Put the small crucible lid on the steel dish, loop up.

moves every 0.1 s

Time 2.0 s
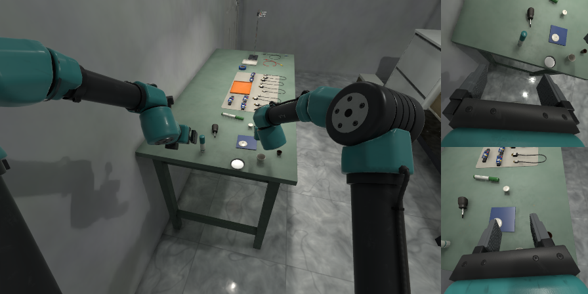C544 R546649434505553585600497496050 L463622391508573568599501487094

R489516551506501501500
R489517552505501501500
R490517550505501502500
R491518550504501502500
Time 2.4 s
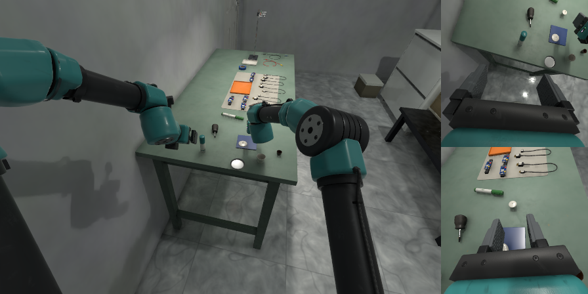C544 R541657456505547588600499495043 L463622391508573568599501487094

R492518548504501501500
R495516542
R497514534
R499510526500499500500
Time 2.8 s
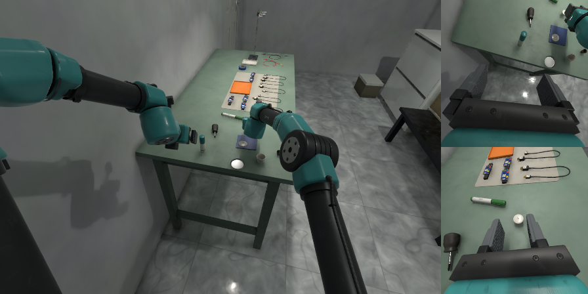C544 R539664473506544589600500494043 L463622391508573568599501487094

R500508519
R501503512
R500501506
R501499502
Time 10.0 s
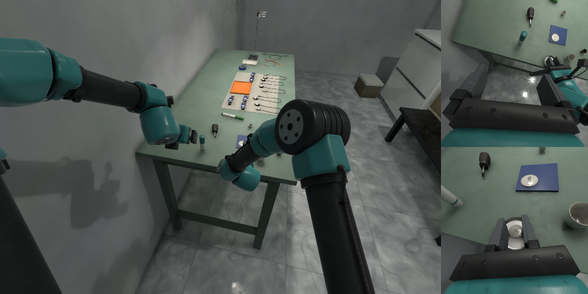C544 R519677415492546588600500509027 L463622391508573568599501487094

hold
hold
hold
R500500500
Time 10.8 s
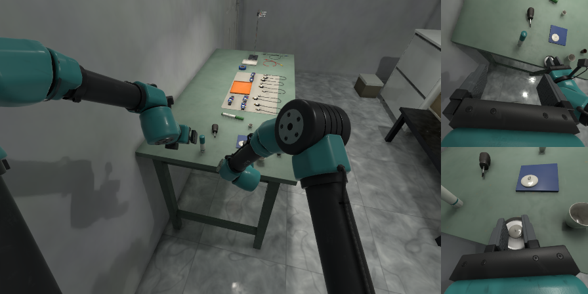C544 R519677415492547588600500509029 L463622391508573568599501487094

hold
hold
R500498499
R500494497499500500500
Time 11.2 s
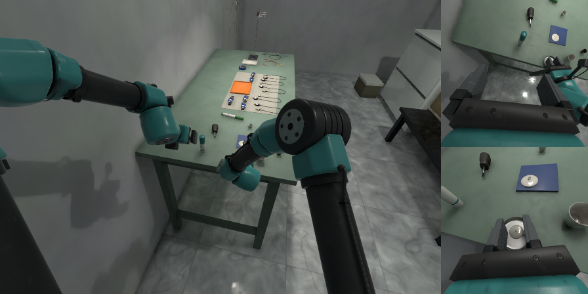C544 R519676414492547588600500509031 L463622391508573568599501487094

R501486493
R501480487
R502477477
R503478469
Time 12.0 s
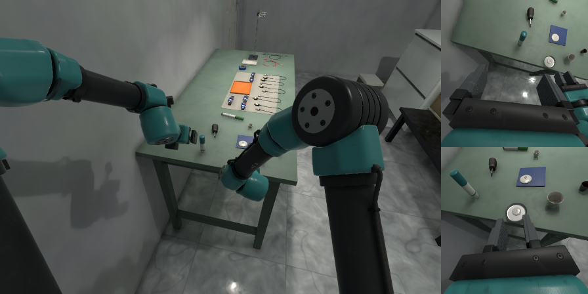C544 R521663395492547588600500509031 L463622391508573568599501487094

R501498490
hold
hold
R500500500500500500529
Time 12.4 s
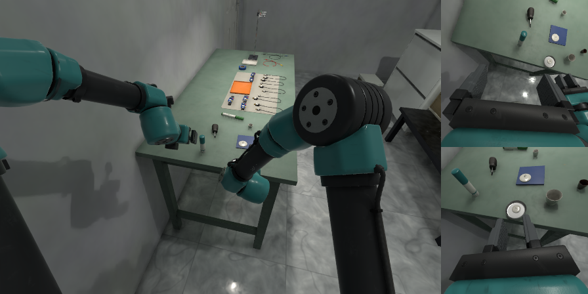C544 R521663393492547588600500509031 L463622391508573568599501487094

hold
hold
hold
hold
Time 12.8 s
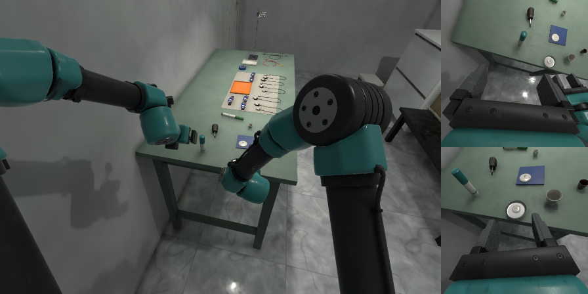C544 R521663393492547588600500509060 L463622391508573568599501487094

hold
hold
hold
hold
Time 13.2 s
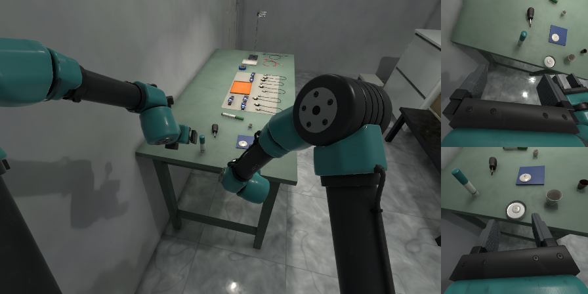C544 R521663393492547588600500509060 L463622391508573568599501487094

hold
hold
hold
hold
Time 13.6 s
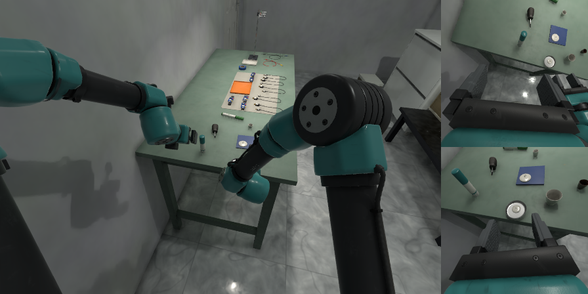C544 R521663393492547588600500509060 L463622391508573568599501487094

hold
hold
hold
hold
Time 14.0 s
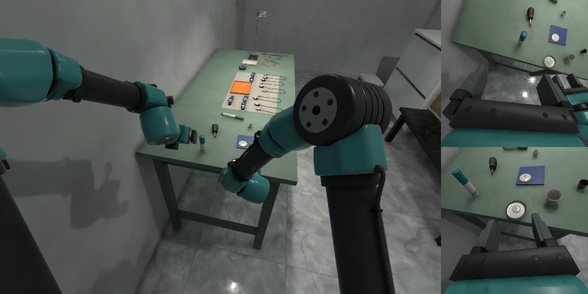C544 R521663393492547588600500509060 L463622391508573568599501487094

hold
hold
hold
hold
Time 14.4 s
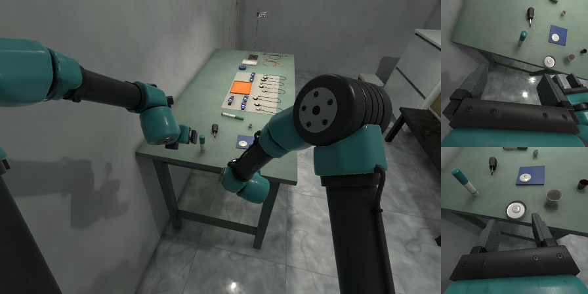C544 R521663393492547588600500509060 L463622391508573568599501487094

done
